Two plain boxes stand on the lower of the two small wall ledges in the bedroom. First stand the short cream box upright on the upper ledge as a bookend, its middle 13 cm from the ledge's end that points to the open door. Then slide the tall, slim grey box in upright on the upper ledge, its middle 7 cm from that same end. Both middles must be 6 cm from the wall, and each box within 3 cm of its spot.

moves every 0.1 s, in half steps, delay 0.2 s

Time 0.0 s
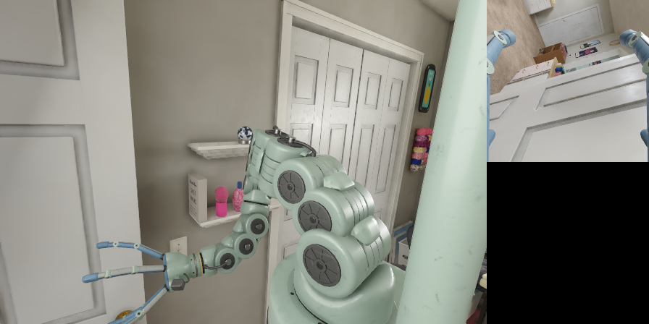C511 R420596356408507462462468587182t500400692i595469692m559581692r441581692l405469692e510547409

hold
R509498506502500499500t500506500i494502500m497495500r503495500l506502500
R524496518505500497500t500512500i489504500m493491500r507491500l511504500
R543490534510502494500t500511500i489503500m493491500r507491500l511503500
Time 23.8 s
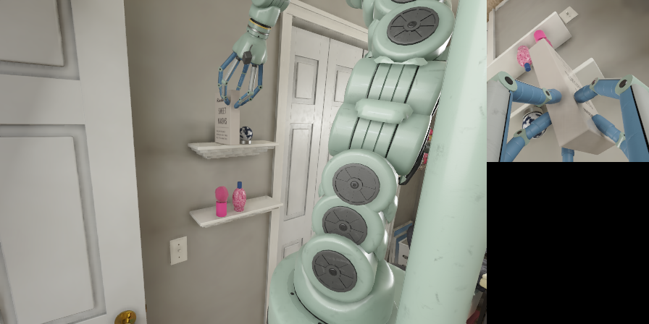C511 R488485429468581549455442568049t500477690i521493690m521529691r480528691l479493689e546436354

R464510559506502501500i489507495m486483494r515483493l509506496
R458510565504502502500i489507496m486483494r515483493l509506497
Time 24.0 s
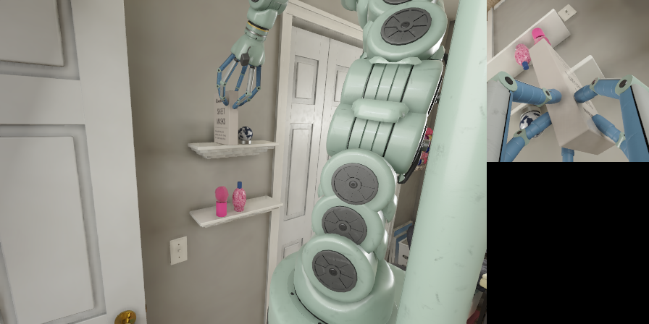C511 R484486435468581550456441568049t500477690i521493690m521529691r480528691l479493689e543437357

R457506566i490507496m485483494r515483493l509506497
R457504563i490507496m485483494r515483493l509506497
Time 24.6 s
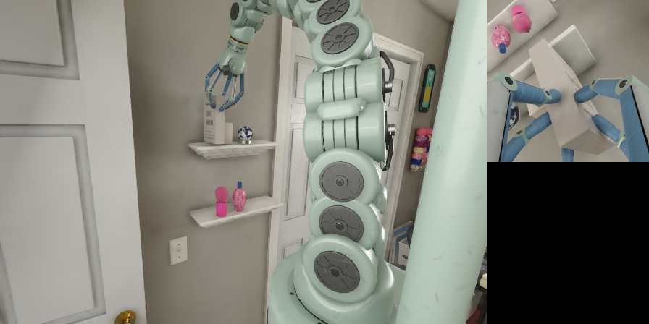C511 R473488453468581550457441568049t500477690i521493690m521529691r480528691l479493689e525441372

R492512510i490507496m485483494r515483494l509507497
R498510504i490507496m485483494r515483493l509507497
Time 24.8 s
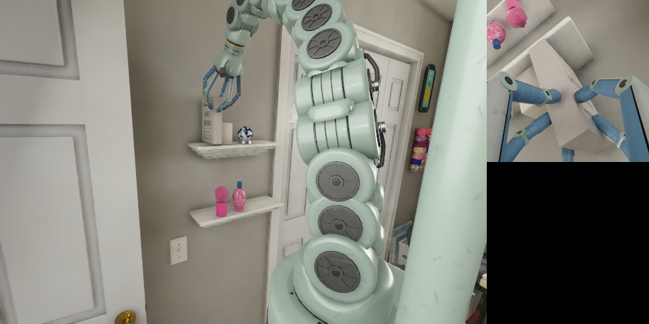C511 R471488455468580550457440568049t500477690i521493690m521529691r480528691l479493689e522442374

Ri490507496m485483494r515483493l509507496
Rt500507498i490507496m485483494r515483493l509507496
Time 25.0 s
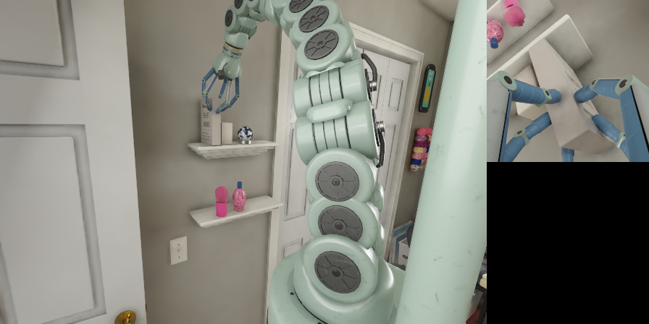C511 R470490456468580551457440568049t500477690i521493690m521529691r480528691l479493690e523442375

Ri490507496m485483494r515483493l509507496
Ri490507496m486484494r515484494l508506497
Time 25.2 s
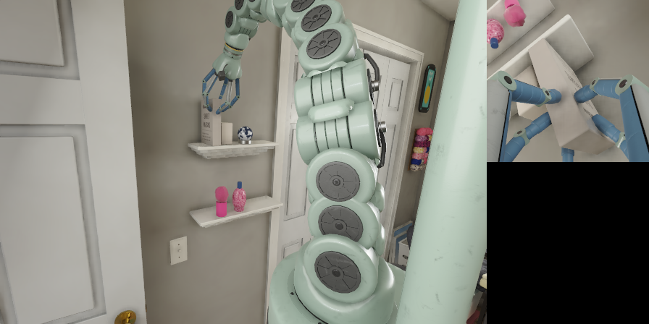C511 R471490456468580551457440567049t500477690i521493690m521529691r480528691l479493690e523442374

R500500500t500503499i495503498m493492497r507492497l504503498
Rt500500499i501500500m500500501r500500501l499500500
Rt500499500m500501500r500501500
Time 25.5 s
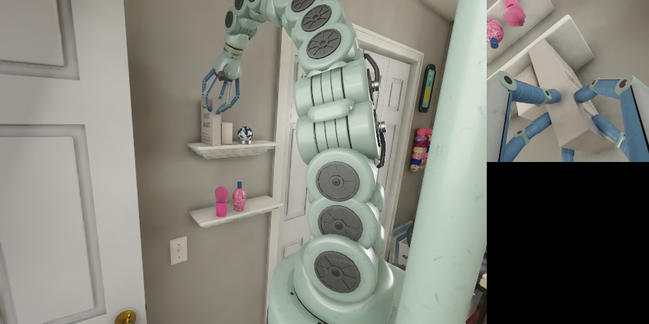C511 R470490456468580551457440567050t500477690i522493690m521529691r479528691l478493690e523442374

Rt500498500i501500500m501501500r499501500l499500500
Rt500497500i502499500m501501499r499501499l498499500
Rt500496500i503499500m501502499r499502499l497499500
Rt500488501i513496501m505507500r495507500l488496501
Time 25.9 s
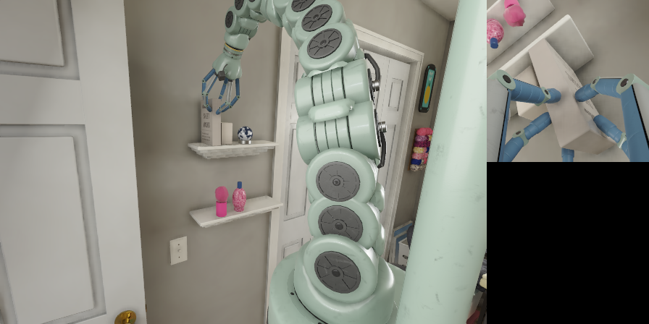C511 R470490456468580551457440567056t500475689i523492690m523532691r478531691l476492690e523442374

Rt500485502i516495501m508511500r492511500l485495501
Rt500488501m506508500r495507500l487496501
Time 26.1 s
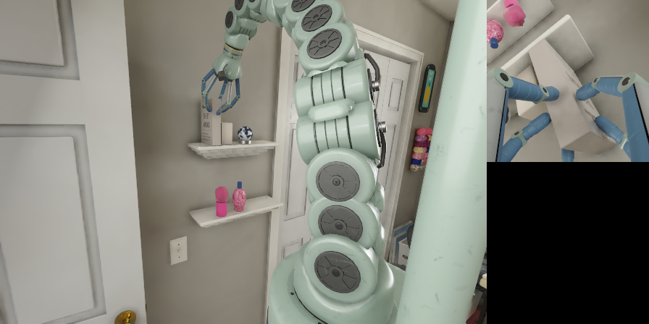C511 R470490456468580551457440567063t500470690i528491690m525534691r476533691l472491690e523442374

Rt500494501m501501500r499501500
Ri502499500m498497500r502497500
